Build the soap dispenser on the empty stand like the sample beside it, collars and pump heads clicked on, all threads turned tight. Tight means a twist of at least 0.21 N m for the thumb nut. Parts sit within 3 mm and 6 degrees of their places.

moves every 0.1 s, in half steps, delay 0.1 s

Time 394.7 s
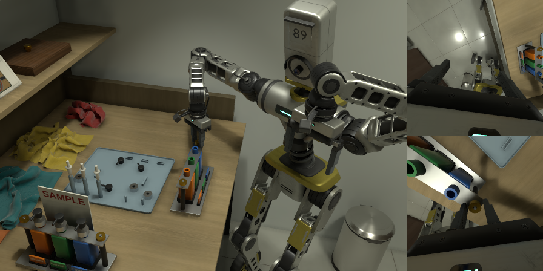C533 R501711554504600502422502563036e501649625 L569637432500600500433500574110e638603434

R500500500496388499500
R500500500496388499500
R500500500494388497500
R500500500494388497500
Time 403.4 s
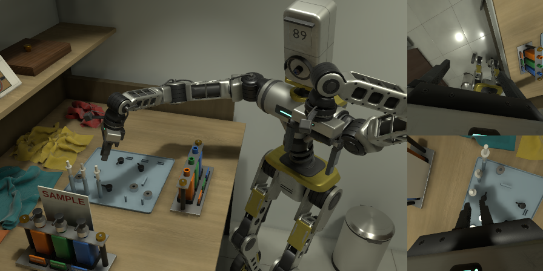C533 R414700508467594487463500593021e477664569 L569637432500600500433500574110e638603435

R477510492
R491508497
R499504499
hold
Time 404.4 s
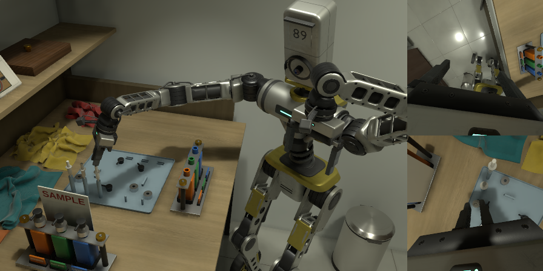C533 R411703507465593485461500592021e478665567 L569637432500600500433500574110e638603435

R497542500
R499534499500498500500
R500518500
R500508500
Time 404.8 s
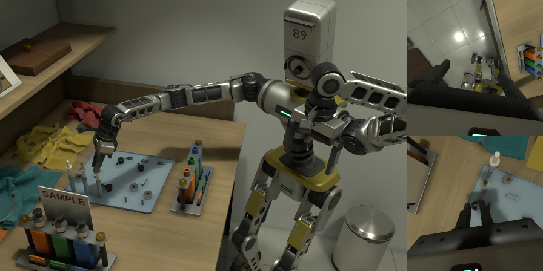C533 R410710507466593485460500592021e478668568 L569637432500600500433500574110e638603435

hold
R500500500
R500500500500500500487
hold
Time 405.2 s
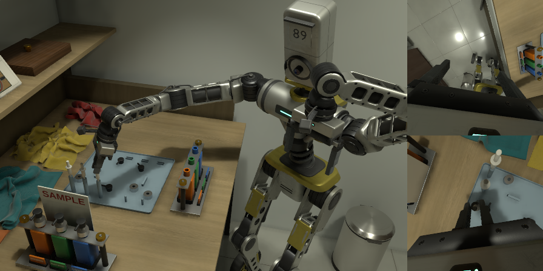C533 R410711507466593485460500592020e478668568 L569637432500600500433500574110e638603435

hold
hold
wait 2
R500488500
R500472500
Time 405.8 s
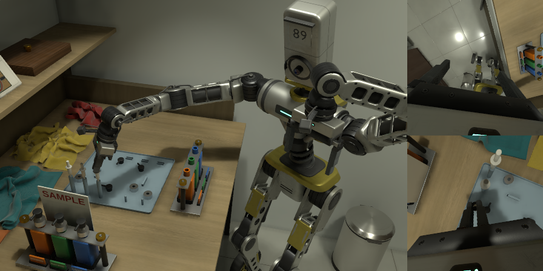C533 R410709507466593485460500592009e478668567 L569637432500600500433500574110e638603435

R500450500
R501430501
R501406501
R503392500
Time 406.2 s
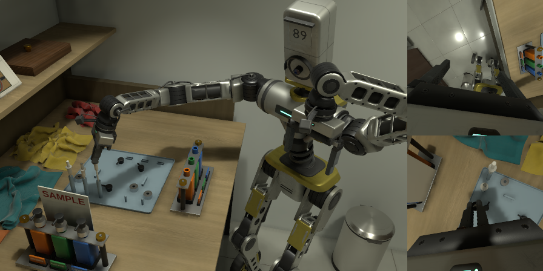C533 R410692507466593485460500592009e477661567 L569637432500600500433500574110e638603435

R517396497500494500500
R533410498500484500500
R555432498500474500500
R578454498500464500500
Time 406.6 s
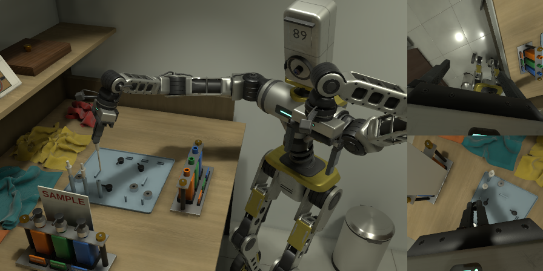C533 R418675507467593481450500586009e477654568 L569637432500600500433500574110e638603435

R602474496500454500500
R617488495501446499500
R623496495501442499500
R626496495500440497500
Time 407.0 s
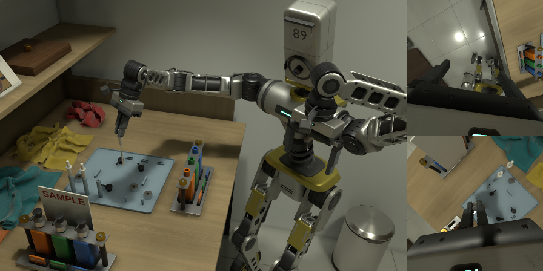C533 R442671506476593471421499561009e477656580 L569637432500600500433500574110e638603435

R629496495500440497500
R630496496500440497500
R629496498500442497500
R623498498501444499500
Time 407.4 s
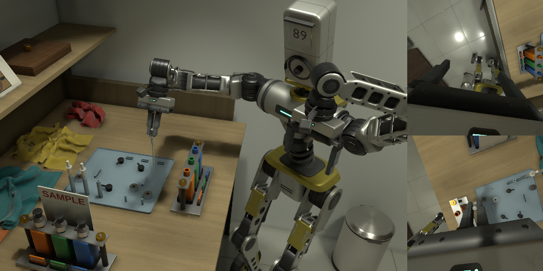C533 R470669505491593463402499521009e479658586 L569637432500600500433500574110e638603435

R609502498501450499500
R592506498500458497500
R566508498500468497500
R542510500499480499500
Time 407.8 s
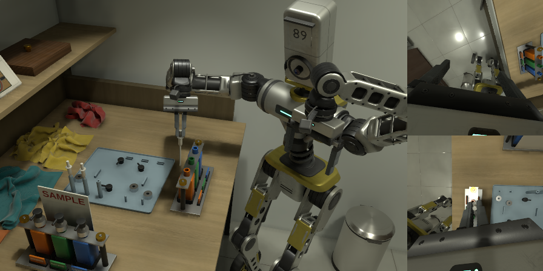C533 R490670505504593463401499488009e478659585 L569637432500600500433500574110e638603435

R521508498499490499500
R507506499
R501504499
hold
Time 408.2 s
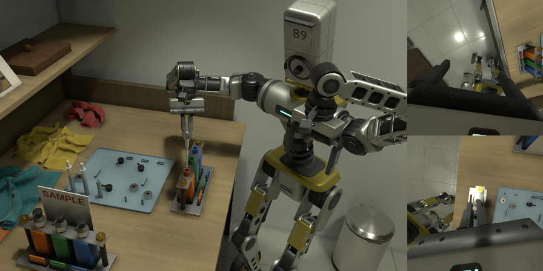C533 R492672505505593463401500485009e479660585 L569637432500600500433500574110e638603435

hold
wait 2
R500514503
R499530504
R499556504
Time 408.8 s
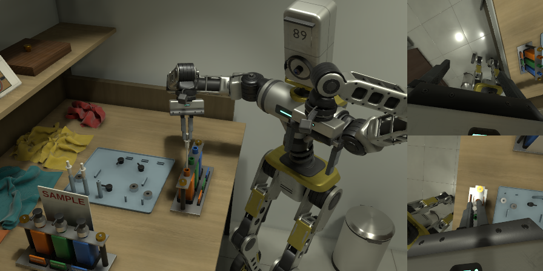C533 R492675505505593463401500485009e479661587 L569637432500600500433500574110e638603435

R500578503501500499500
R500584503
R500576500
R500562500
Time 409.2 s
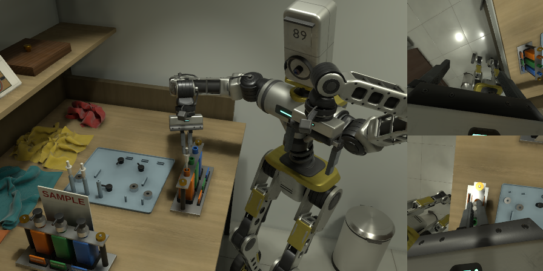C533 R492692506506593463401500485009e482667593 L569637432500600500433500574110e638603435

R500548500
R500544500
R500544500
R500534500
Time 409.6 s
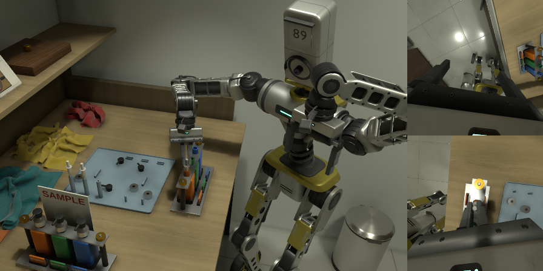C533 R492703506506593463401501485009e483670595 L569637432500600500433500574110e638603435

R500520500
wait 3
R500500500500500500511
hold
hold
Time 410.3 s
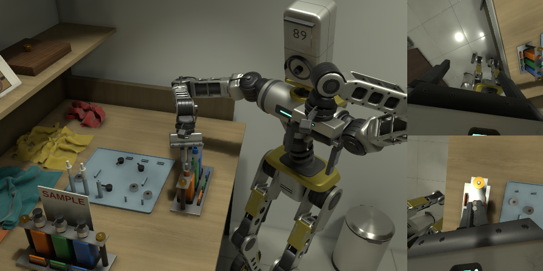C533 R492705506506593463401500485009e483671596 L569637432500600500433500574110e638603435

hold
hold
hold
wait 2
R500488500
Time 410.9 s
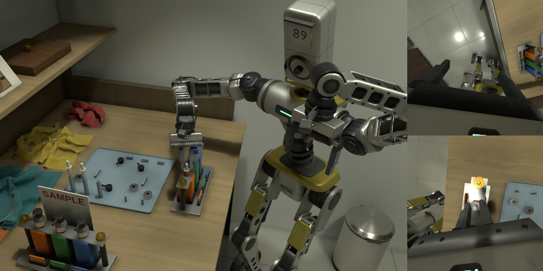C533 R492705506506593463401500485020e483671596 L569637432500600500433500574110e638603435

R500474500
R500454500
R494438500500502500500
R480432500500508500500
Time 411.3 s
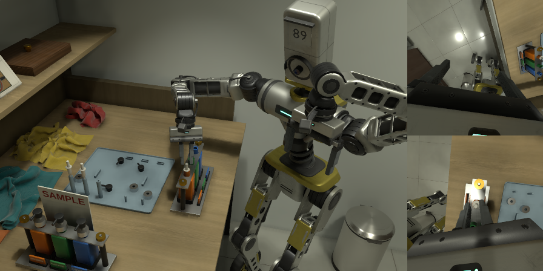C533 R492695506505593463401500486020e482668594 L569637432500600500433500574110e638603435

R460436500497516500500
R435454500497526500500
R414476502494534500500
R397500502494540500500
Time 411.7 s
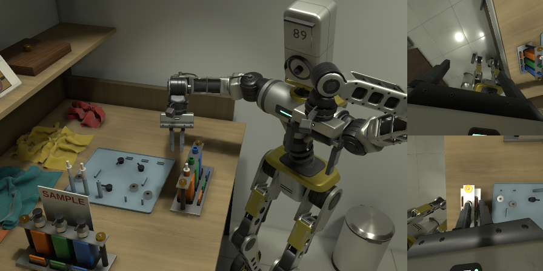C533 R475685506497591460400500508020e481665593 L569637432500600500433500574110e638603435

R383516505493546501500
R376522504494548503500
R376522504494550503500
R376522504493550504500
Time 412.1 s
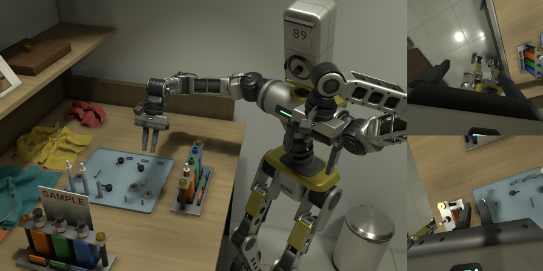C533 R452689507484590459408501539020e481666593 L569637432500600500433500574110e638603435

R376522507494550506500
R377522505494548506500
R377522505494548506500
R377524505496550507500
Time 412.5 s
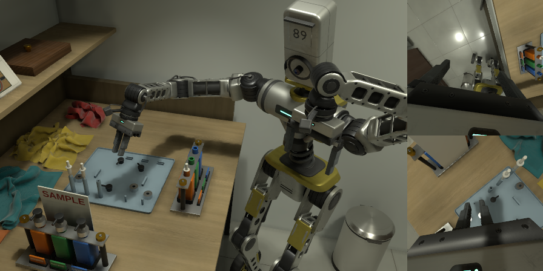C533 R421694508465587466432501573020e480668586 L569637432500600500433500574110e638603435

R381522507496548507500
R395522506497542506500
R414522505499534507500
R439520502500524506500
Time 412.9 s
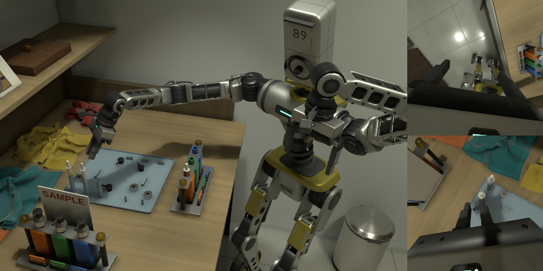C533 R402699510454586476453501589020e478667572 L569637432500600500433500574110e638603435

R462516502500516503500
R480510500500508503500
R493508499
hold
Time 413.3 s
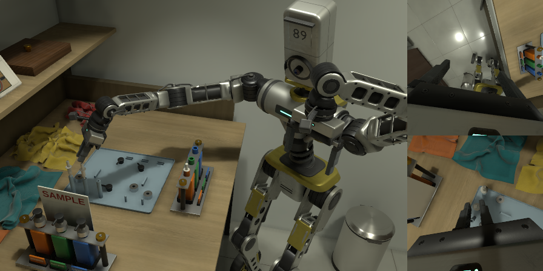C533 R397701510452585479460500592020e478667567 L569637432500600500433500574110e638603435

R500502500
hold
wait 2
R499508499
R500516497
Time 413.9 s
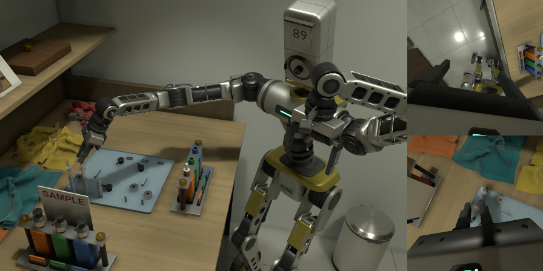C533 R396703510451585479460500592020e478667567 L569637432500600500433500574110e638603435

R500532497
R500540497
R500534497
R501520499
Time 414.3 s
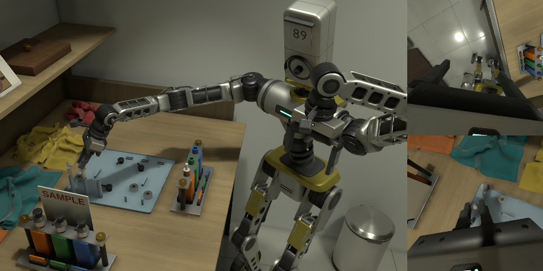C533 R396709509451585479460500592020e479670567 L569637432500600500433500574110e638603435

hold
R500502500
hold
R500500500500500500488
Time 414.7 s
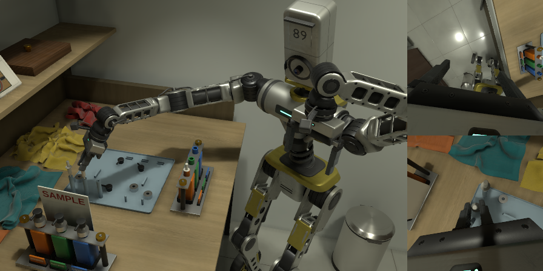C533 R397710509451585479460500592019e479670567 L569637432500600500433500574110e638603435

hold
hold
hold
R500500500500500500497
hold
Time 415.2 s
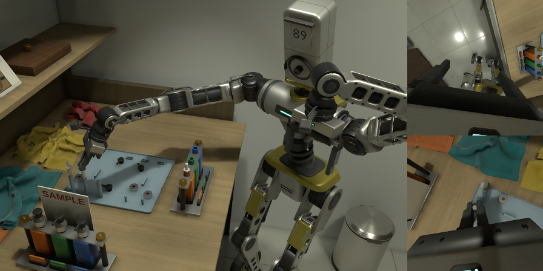C533 R397710509451585479460500592009e479670567 L569637432500600500433500574110e638603435

hold
R500488500
R500472500
R500448500
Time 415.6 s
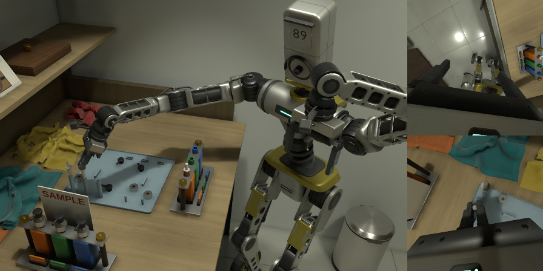C533 R397708509451585479460500592009e478669567 L569637432500600500433500574110e638603435

R500426500
R500402500
R503390500
R517394500500492500500
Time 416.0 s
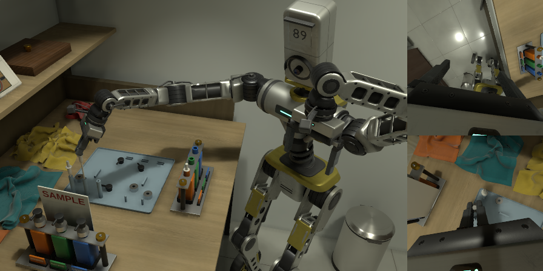C533 R397688510451585479460500592008e477660565 L569637432500600500433500574110e638603435

R535410501500482500500
R558432507500468500500
R582454508500456500500
R605476511499444499500
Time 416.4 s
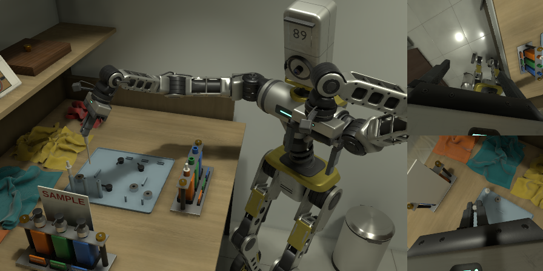C533 R412671511459584466436500577008e477657575 L569637432500600500433500574110e638603435

R622492510499434499500
R630498513500430500500
R633498513501430499500
R633498513500430497500
